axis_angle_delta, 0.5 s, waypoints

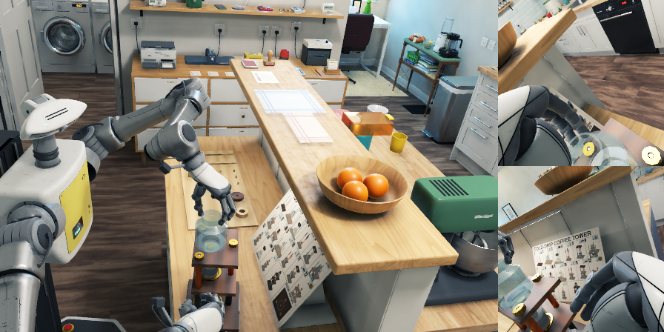R 524 -361 1090, -29 82 -50, 94 33 0, 19, tips 16 33 134, 25 69 135, 6 68 135, -11 69 131. L 537 -120 1161, 0 0 -100, -95 31 0, 48, tips 13 -17 134, 26 -81 135, 7 -82 135, -11 -47 60. Base. Camera 591 -1080 1888, 3 86 -50, 100 1 8

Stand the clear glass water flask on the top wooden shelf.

right position: 0.0 0.0 0.0; gripper: 1.9; thumb: 0.0 0.0 0.0; index: 0.0 0.0 0.0; middle: 0.0 0.0 0.0; ring: 0.0 0.0 0.0
left position: 0.0 0.0 -0.5; gripper: 3.4; thumb: 0.1 -2.3 -0.4; index: -0.1 1.1 -0.2; middle: 0.0 1.1 -0.3; ring: 0.0 0.0 0.0
base: 0.0 0.0 0.0
